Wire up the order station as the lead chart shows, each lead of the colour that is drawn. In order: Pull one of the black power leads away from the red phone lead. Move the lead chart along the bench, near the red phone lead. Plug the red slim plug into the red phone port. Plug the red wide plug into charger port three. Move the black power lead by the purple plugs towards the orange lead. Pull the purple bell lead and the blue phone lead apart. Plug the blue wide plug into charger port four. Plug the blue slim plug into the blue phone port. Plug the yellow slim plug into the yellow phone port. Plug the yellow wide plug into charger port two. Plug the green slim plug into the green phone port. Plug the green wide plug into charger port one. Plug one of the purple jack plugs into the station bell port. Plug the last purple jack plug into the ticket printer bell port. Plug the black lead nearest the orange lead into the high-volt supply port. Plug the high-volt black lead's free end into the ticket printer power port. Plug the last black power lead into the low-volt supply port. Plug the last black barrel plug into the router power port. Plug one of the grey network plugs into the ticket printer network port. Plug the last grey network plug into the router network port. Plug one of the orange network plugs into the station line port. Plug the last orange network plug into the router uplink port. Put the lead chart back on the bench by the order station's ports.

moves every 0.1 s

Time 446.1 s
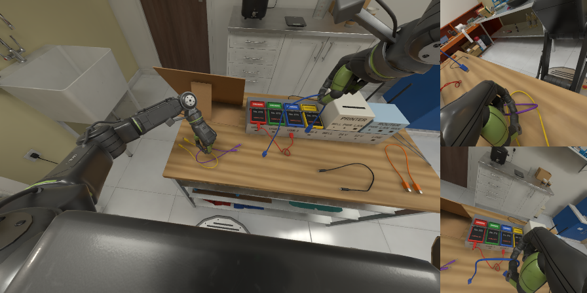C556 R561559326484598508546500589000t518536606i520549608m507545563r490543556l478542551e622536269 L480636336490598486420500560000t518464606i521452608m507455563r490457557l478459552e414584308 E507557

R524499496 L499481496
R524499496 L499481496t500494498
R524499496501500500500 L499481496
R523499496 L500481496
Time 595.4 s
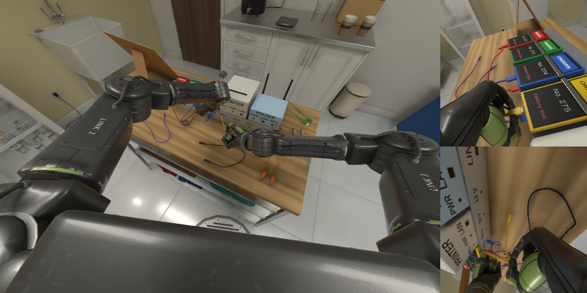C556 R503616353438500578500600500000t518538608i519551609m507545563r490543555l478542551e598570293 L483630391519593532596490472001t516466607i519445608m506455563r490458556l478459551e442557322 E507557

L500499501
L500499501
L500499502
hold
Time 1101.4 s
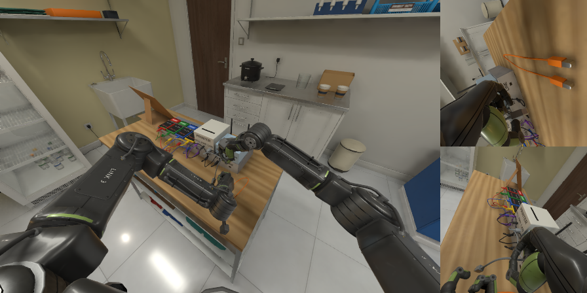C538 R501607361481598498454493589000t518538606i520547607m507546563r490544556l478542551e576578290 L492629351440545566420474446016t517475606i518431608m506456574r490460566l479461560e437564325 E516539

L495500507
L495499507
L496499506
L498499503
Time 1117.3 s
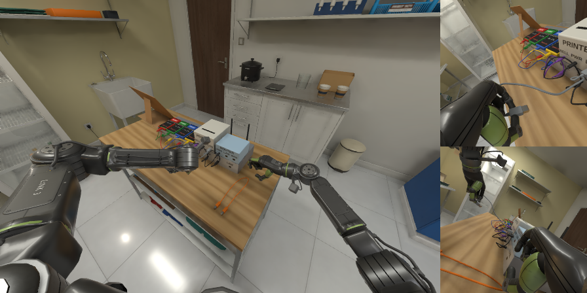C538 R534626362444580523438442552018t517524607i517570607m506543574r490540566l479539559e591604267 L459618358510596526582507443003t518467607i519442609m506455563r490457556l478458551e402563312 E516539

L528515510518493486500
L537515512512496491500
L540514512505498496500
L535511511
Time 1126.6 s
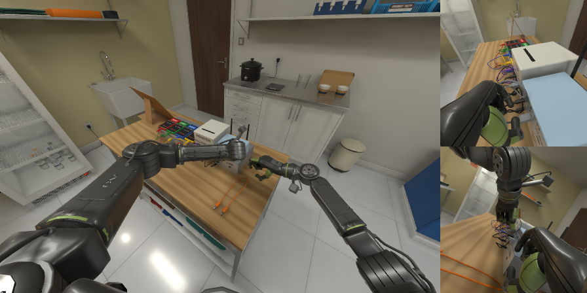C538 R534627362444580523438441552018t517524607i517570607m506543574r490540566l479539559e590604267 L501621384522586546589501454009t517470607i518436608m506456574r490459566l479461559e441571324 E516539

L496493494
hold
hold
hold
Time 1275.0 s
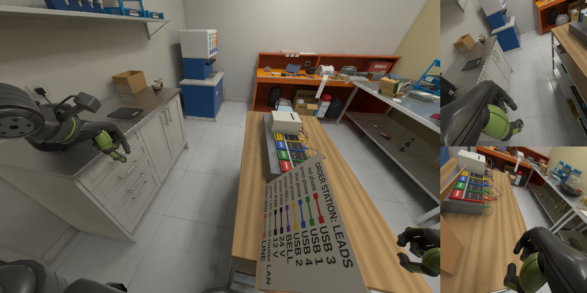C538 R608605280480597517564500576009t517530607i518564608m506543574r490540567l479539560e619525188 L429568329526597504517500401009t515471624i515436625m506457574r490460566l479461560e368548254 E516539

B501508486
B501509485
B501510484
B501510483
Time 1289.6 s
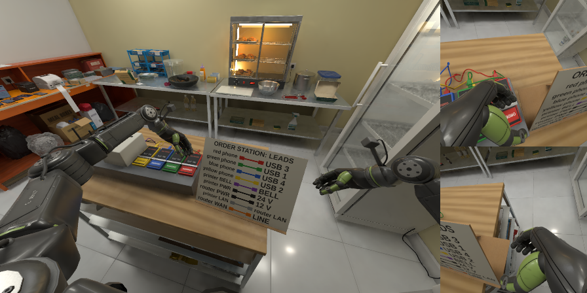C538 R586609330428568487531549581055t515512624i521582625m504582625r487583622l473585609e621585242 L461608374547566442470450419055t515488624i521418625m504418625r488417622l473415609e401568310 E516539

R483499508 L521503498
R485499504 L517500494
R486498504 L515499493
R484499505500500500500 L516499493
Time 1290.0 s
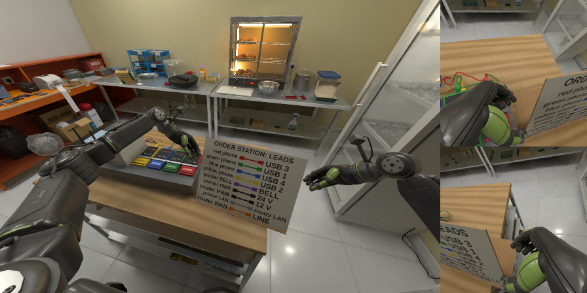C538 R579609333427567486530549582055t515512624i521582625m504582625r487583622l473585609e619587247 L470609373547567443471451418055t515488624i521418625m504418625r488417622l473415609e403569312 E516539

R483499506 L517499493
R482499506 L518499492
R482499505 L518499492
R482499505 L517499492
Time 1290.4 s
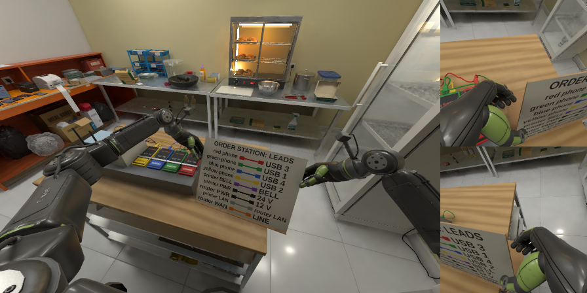C538 R572609336427567486529550582055t515512624i521582625m504582625r487583622l473585609e616588251 L477609370547567443471450418055t515488624i521418625m504418625r488417622l473415609e405570313 E516539

R484499504 L515499493
R488499503 L512499494
R493499502 L507498496
hold
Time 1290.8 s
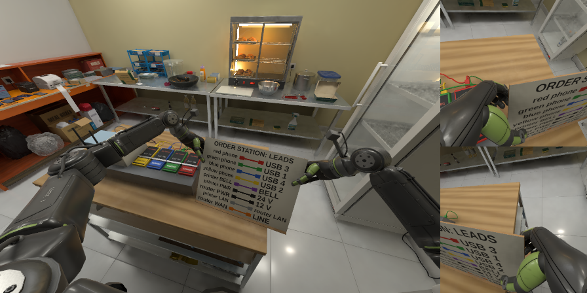C538 R566609338427567486529549582055t515512624i521582625m504582625r487583622l473585609e614589254 L483609368548567443471450418055t515488624i521418625m504418625r488417622l473415609e406570313 E516539

hold
R500499498
hold
L500499499
R500498498 L500499498
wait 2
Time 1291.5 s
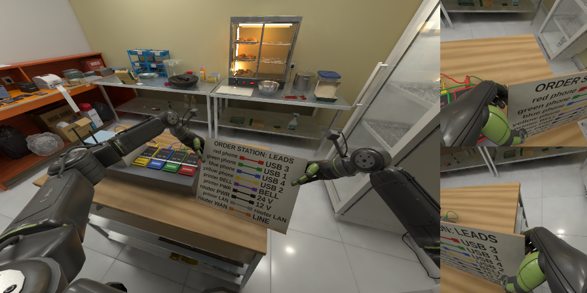C538 R566609338427567486529549582055t515512624i521582625m504582625r487583622l473585609e614589253 L483609368548567443471451418055t515488624i521418625m504418625r488417622l473415609e406570313 E516539

hold
R502499497 L502499497e501496502
R504499496t500506500i500495500m500495500r500495500l500495500 L504499496t500495500i500505500m500505500r500505500l500506500e501498501
Le502500501
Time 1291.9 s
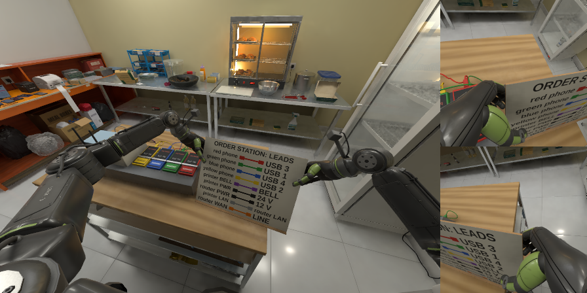C538 R567609337427567486529549582050t515514624i521580625m504580625r487580622l473582609e615589253 L484609367548567443471451418050t515486624i521421625m504420625r488420622l473419609e406569313 E516539

R502499498i500495500m500495500r500495500l500495500 Lt500495500i500505500m500505500r500505500l500506500
Rt500504500i500495500m500495500r500495500l500495500 L500499499t500496500i500505500m500505500r500505500l500506500
R500499499t500503500i500495500m500495500r500495500l500495500 Lt500496500i500505500m500504500r500505500l500506500
Rt500503500i500495500m500495500r500495500l500495500 Li500505500m500504500r500506500l500506500
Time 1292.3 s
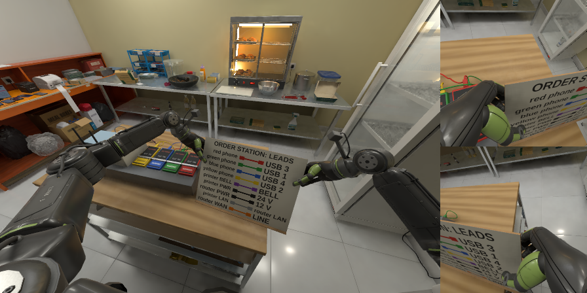C538 R567609337427567486529550582039t515519624i521573625m504573625r487574622l473576609e615589252 L484609367548567443471451418039t515481624i521427625m504426625r488426622l473426609e406569313 E516539

Rt500504500i500495500m500495500r500495500l500495500 Lt500496500i500505500m500504500r500506500l500505500
Ri500495500m500495500r500495500l500495500 Lt500496500i500505500m500504500r500506500l500505500
Rt500504500i500495500m500496500r500495500l500495500 Lt500496500i500505500m500504500r500506500l500505500
Rt500504500i500495500m500495500r500495500l500495500 Lt500496500i500505500m500504500r500506500l500505500
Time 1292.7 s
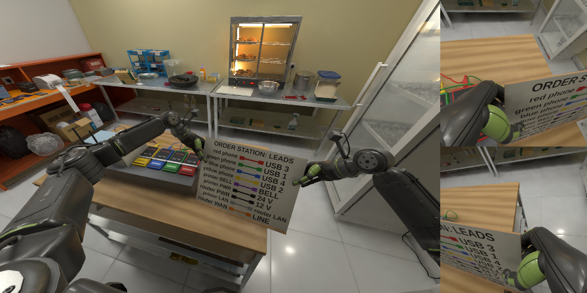C538 R567609337427567486529549582029t515523624i521567625m504567625r487568622l473570609e615589252 L484609367548567443471451418029t515477624i521433625m504431625r488434622l473433609e406569313 E516539

Rt500504500i500495500m500495500r500495500l500495500 Lt500496500i500505500m500504500r500506500l500504500
Rt500504500i500495500m500495500r500495500l500495500 Lt500496500i500505500m500504500r500506500l500504500
Rt500504500i500495500m500495500r500495500l500495500 Lt500496500i500505500m500504500r500506500l500504500
Rt500504500i500495500m500495500r500494500l500495500 Lt500496500i500505500m500504500r500506500l500504500
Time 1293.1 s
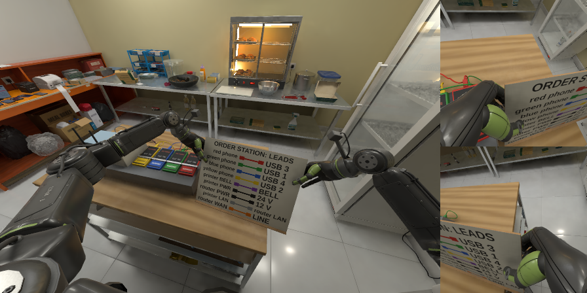C538 R567609337427567486529549582018t516528624i521561625m504561625r487561622l472563609e615589252 L484609367548567443471451418019t516472624i521440626m504436625r488441622l472438609e406569313 E516539

Rt499505500i500495500m500495500r500494500l500495500 Lt499495500i500505500m500504500r500506499l500504500
Rt499505500i500495500m500495500r500494500l500495500 Lt499495500i500505500m500504500r500506499l500504500
Rt500505500i500495500m500495500r500494500l500495500 Lt500495500i500506500m500504500r500505500l500504500
Rt500505500i500494500m500495500r500494500l500495500 Lt500495500i500506500m500504500l500504500
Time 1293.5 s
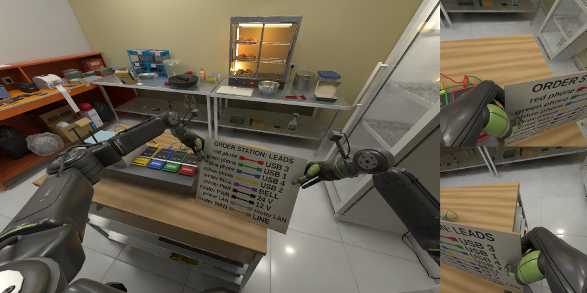C538 R567609337427567486529549582006t515534624i521555626m504555625r487554622l472557609e615589252 L484609367548567443471451418007t515466624i521446626m504441625r488448622l472443609e406569313 E516539

Rt500505500i500495500m500495500l500495500 Lt500495500m500505500r500502500l500505500
Rt500505500 Lt500495500m500505500
Rt500502499i500498499m500500499l500495500 Lt500500499m500505500
Rt501514495i500492497m500497498r501497499 Lt500500499m500505500
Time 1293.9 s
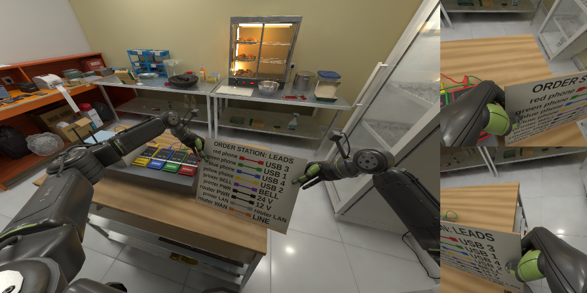C538 R567609337427567486529549582001t515536625i521551626m504552625r487552622l472551609e615589252 L484609367548567443471451418002t515464624i521448626m504447625r487448622l472447609e406569313 E516539

Rt503526488i499486493m500494496r501495498l501497500 Lt501486496i500509497m500502499r500502499l500504500
Rt504533483i498481491m501491495r501494497 Lt503472490i499515494m500504497r501504498
Rm501492496 Lt505464482i498520490m500506495r501505498
Rm501492496 Lt504466483
Rt504531484 Lt504466483i497521490m501508496r501506497
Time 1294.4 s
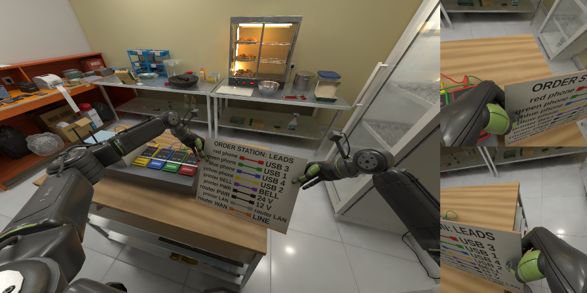C538 R567609337427567486529549582000t515539623i521551625m505551624r487551622l473549609e615589252 L484609367548567443471451418000t515461624i521449626m504448624r488448622l472451609e406569313 E516539

hold
hold
hold
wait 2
R501492499 L502492498
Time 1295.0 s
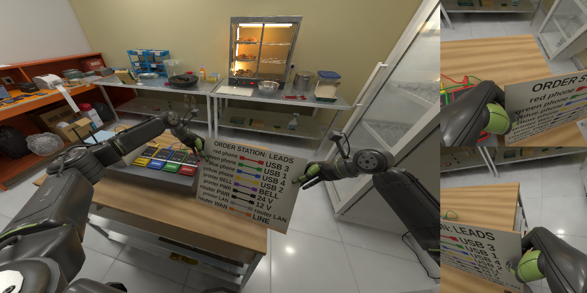C538 R567609337427567486529549582000t515539623i521551625m505551624r487551622l473549609e615589252 L484609367548567443471451418000t515461624i521449626m505448624r488449622l472451609e406569313 E516539

R502485498 L503485497
R503481495 L503481495
R502482491 L502482490i498523489m500507496
R500485484500499500500 L500485481
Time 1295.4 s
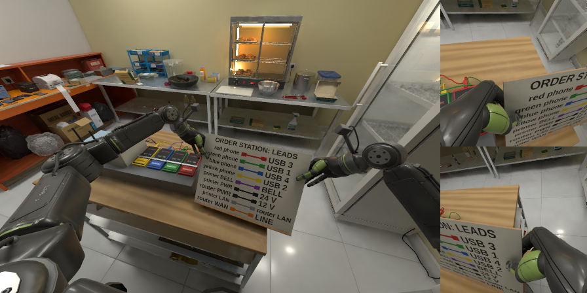C538 R568602334427567486529549582000t515539623i521551626m505551624r487550622l473549609e616587252 L485602364548567443471451418000t515461624i521449626m505448624r488449622l472451609e405567313 E516539

R498489477 L497488473500499500500
R496491471500498500500i498480490 L495491467500498500500
R496492467 L494492462500498500500
R496492467499498500500 L495492461
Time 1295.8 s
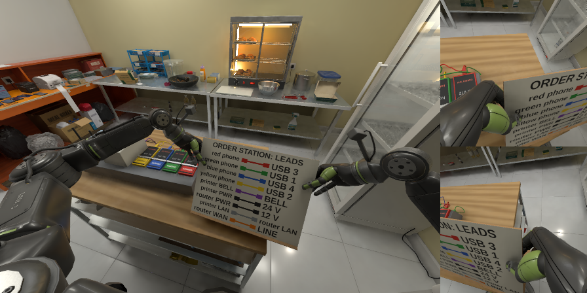C538 R567598322427567485528549583000t515539623i520551625m505551624r487550622l473549609e621585244 L483598350549567444473451417000t515461624i521449626m505448624r488449622l472451609e395566307 E516539

R496492467499498500500 L495492462500499500500
R497492468500498500500 L495492463499498500500
R497493469500498500500 L495492463e482489483
R497494473e508489480 L495493468500499500500e485490485
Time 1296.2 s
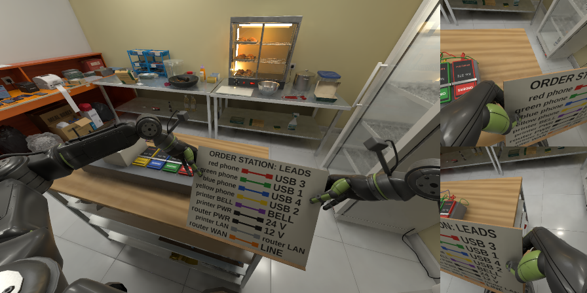C538 R566595309428567483525549583000t515539623i520551625m505551624r487550622l473549609e625582234 L481595334551567445475451417000t515461624i521449626m505448624r488449622l472451609e386562299 E516539

R497494477499498500500 L496494474500499500500
R498495483 L497496480
R498497488 L498497486
R499498493 L498498492
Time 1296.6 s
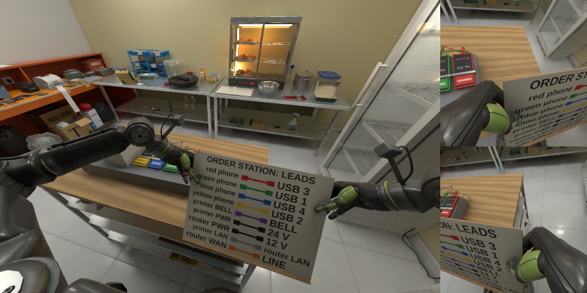C538 R565594302428567481524550583000t515539623i520551625m505551624r487550622l473549609e627579228 L480594327551566446476450417000t515460624i521449626m505448624r488449621l472451609e382561294 E516539

L499498497
hold
hold
L500499499
B500499500
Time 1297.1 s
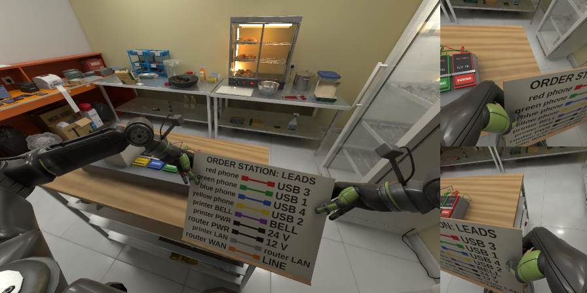C538 R565594302428566481524550583000t515539623i520551625m505551624r487550622l473549609e628578227 L480594326551566445475450417000t515460624i521449626m505448624r488449621l472451609e382560293 E516539

B498491501
B494477502
L503498497501499501500 B491464503
B490457503
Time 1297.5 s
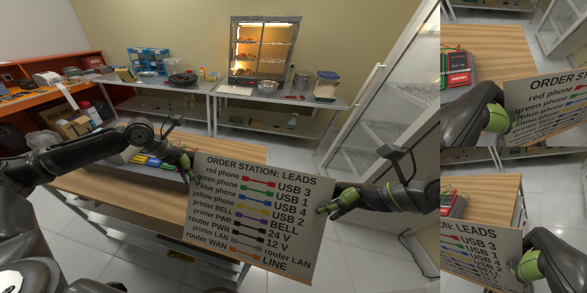C539 R566594301428567481524550583000t515539623i520551625m505551624r487550622l473549609e630578225 L481594326552566446476450417000t515460624i521449626m505448624r488449622l472451609e385560292 E516539

B491458503
B492466503
B496482502
Lm500506497 B499494503
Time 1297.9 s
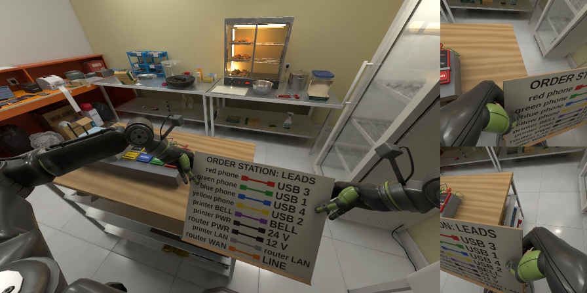C538 R564594303427566481524550583000t515539623i520551625m505551624r487550622l473549609e624579229 L479593327551567446477451416000t515460624i521449626m505448624r488449621l472451609e378560295 E516539

B500497507
B500494513
B501489520
B501483527
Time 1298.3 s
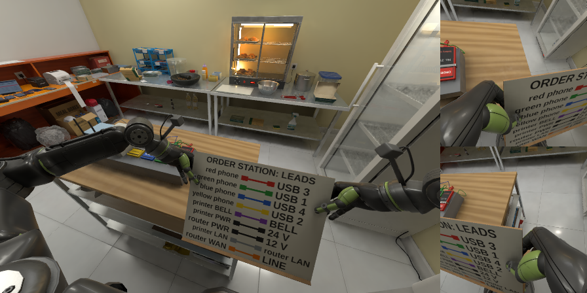C538 R566594302428567481524550583000t515539623i520551625m505551624r487550622l473549609e630578226 L480594326552566446476451416000t515460624i521449626m505448625r488449622l472451609e384560293 E516539

Rt504530485m499492496r501494497 B500479534
B500475540
B501472546
Rm501493497 B502470552
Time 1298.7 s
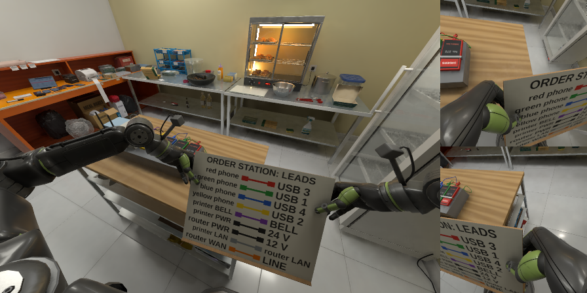C538 R565594302428566481524550583000t515539623i520551625m503551624r487550621l473549609e628578227 L480594327551567446476451416000t515460624i521449626m505448625r488449622l472451609e382560294 E516539

B502467557
B502463562
B502461566
B503459570
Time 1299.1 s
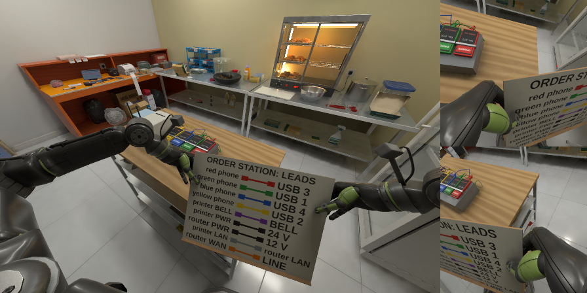C538 R565594302428567481524550583000t515539623i520551625m504551625r487550621l473549609e628578227 L480594326551567446476451416000t515460624i521449626m505448625r488449622l472451609e383560293 E516539

Li498524488 B503456574
B503454577
B504453579
B504452581
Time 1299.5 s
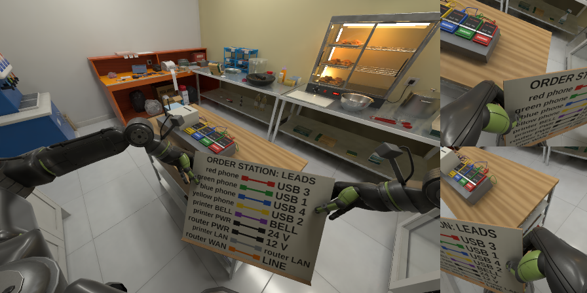C538 R565594302428567481524550583000t515539623i520551625m504551625r487550621l473549609e628578228 L480594327551567446476451416000t515460624i521449626m505448625r488449621l472451609e382560294 E516539

B504451583
B504450584
B504450584
B504450584
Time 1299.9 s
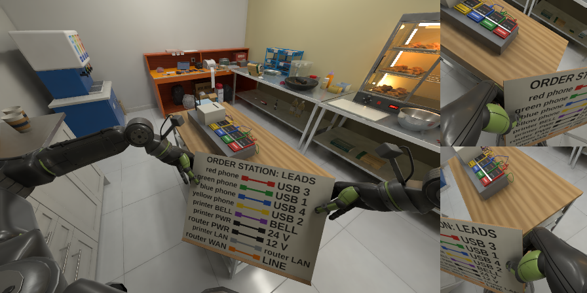C538 R565594302428567481524550583000t515539623i520551625m504551625r487550621l473549609e628578228 L480594327551567446476451416000t515460624i521449626m505448625r488449622l472451609e382560294 E516539

B504451583
B503452582
B503453580
B503454577
